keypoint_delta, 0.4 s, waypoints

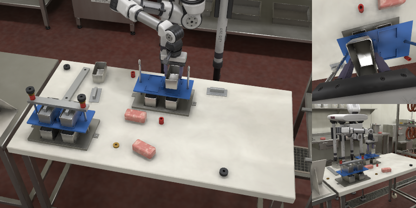R 70 1171 1417, 0 100 0, -98 0 22, 58. Base. Camera 2140, -1 69 72, 100 1 0

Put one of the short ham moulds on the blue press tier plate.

R502505500488501502510501497 B500500500
